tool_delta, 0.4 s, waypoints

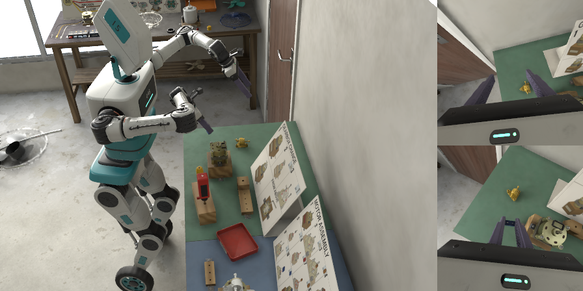R -103 1302 1726, 45 87 20, 41 0 -91, 27. L 90 1178 1858, 53 85 -1, -3 0 -100, 90. Base. Camera 1456, -3 63 77, 100 4 0

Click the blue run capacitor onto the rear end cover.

R528565444489499518473 L501500499 B500500500
